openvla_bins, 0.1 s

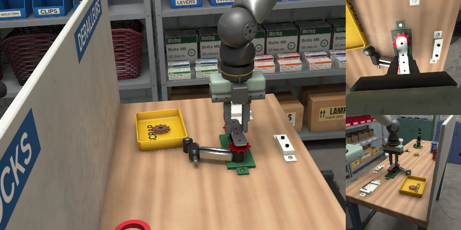R 140 26 951, 6 89 46, 100 -7 0, 25. Camera 529, -6 -89 -46

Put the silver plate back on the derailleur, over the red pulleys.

128 130 129 128 128 128 37
